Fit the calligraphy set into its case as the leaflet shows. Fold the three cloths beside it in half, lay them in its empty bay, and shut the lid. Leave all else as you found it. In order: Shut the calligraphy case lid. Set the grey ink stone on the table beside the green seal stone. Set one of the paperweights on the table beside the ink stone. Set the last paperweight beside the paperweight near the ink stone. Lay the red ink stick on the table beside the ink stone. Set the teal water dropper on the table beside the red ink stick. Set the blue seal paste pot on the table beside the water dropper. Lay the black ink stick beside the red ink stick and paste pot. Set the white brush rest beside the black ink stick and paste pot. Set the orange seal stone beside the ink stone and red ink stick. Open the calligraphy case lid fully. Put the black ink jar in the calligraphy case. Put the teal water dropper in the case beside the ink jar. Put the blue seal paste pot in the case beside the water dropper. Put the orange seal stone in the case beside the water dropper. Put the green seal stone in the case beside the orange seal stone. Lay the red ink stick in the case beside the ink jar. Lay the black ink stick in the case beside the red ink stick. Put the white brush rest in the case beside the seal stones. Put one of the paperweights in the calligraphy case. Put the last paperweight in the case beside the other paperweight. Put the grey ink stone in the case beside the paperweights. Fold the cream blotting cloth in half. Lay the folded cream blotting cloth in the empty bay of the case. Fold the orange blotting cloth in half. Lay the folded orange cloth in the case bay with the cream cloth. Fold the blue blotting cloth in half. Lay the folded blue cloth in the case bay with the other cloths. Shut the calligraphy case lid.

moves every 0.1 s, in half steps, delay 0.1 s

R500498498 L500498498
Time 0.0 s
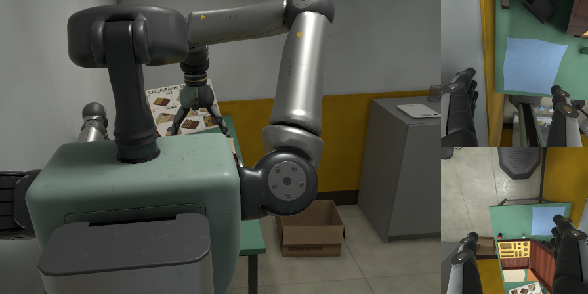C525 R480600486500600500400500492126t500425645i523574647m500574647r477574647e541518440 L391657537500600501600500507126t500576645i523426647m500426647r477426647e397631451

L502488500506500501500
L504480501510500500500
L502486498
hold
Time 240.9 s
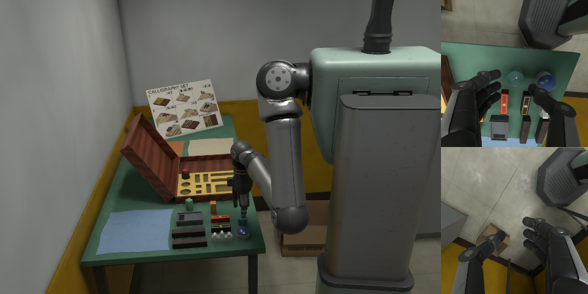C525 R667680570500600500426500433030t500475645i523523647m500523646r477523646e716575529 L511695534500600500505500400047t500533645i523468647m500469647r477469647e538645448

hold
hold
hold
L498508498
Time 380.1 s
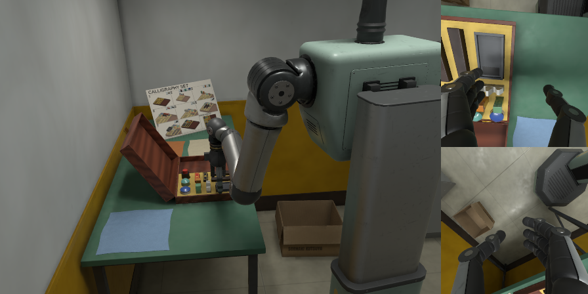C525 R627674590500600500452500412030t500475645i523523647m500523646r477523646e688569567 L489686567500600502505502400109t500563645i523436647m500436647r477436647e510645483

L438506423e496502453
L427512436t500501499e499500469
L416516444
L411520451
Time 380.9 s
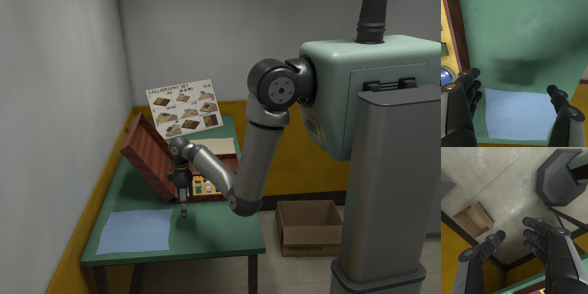C525 R627674590500600500452500412030t500475645i523523647m500523646r477523646e688569567 L455692540500600500504500400118t500568645i523433647m500433647r477433647e510646473

L423528463
L438532470
L460530481
L475526490
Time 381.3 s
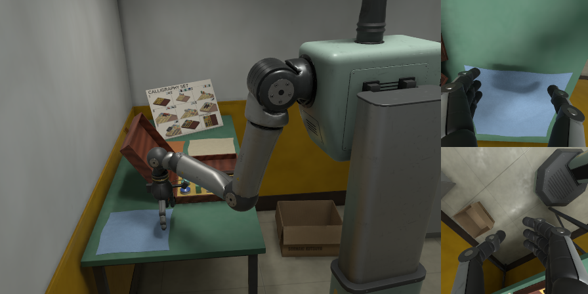C525 R627674590500600500452500412030t500475645i523523647m500523646r477523646e688569567 L438699532500600500505500400119t500569645i523433647m500433647r477433647e508645478

L489518494
L493510495
L496506497
L496504497
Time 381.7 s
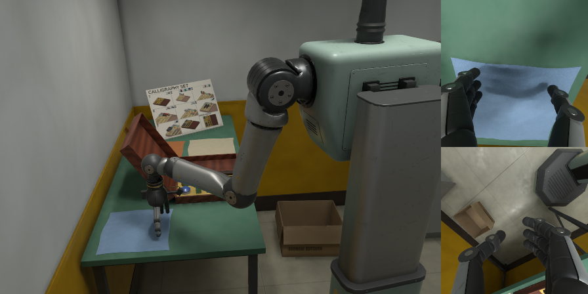C525 R627674590500600500452500412030t500475645i523523647m500523646r477523646e688569567 L434703531500600500505500400119t500569645i523433647m500433647r477433647e508645481

hold
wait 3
L502498498
hold
L502498500
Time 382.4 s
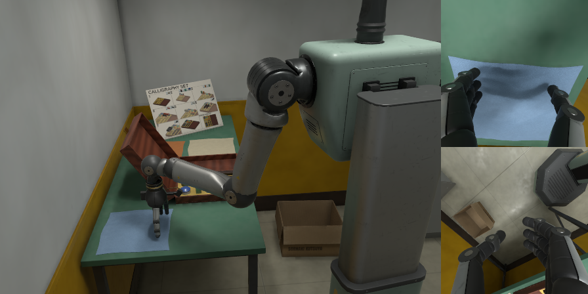C525 R627674590500600500452500412030t500475645i523523647m500523646r477523646e688569567 L434704531500600500505500400119t500569645i523433647m500433647r477433647e508645481

L502498500
hold
hold
L500504498
L500510498
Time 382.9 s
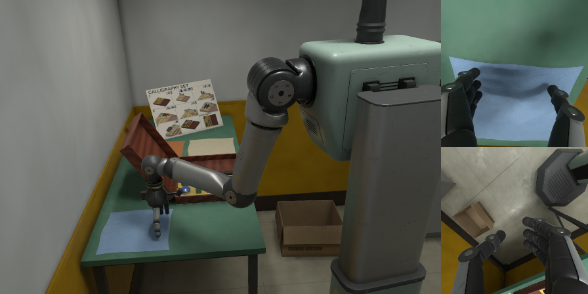C525 R627674590500600500452500412030t500475645i523523647m500523646r477523646e688569567 L434704531500600500505500400119t500569645i523433647m500433647r477433647e508645481

L502510498
L500510498
L500508498
L500506498
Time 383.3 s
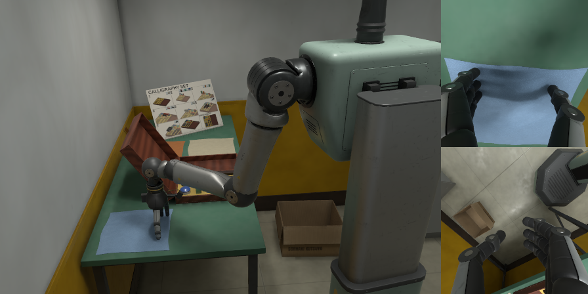C525 R627674590500600500452500412030t500475645i523523647m500523646r477523646e688569567 L434707531500600500505500400119t500569645i523433647m500433647r477433647e508645482

L500504498
L500502498
hold
L502502498
hold
